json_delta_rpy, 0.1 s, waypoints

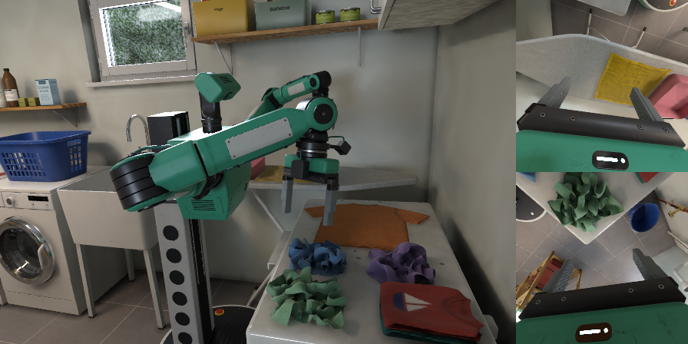R 448 -510 265, -10 -17 -98, 84 -55 1, 102. L 415 399 316, -3 24 -97, -100 -4 2, 102. Base. Camera 531 -1210 551, -24 93 -26, 97 24 -6

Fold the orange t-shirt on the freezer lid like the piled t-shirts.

{"right": {"position": {"x": 0.7, "y": 29.9, "z": -6.6}, "rotation": {"roll": -0.6, "pitch": 0.5, "yaw": -1.3}, "grip": 0.91}, "left": {"position": {"x": -2.1, "y": -8.4, "z": -9.7}, "rotation": {"roll": -0.9, "pitch": 0.5, "yaw": -10.0}, "grip": 0.91}, "base": {"forward": -0.1, "left": 0.1, "turn_left": 0.0}}
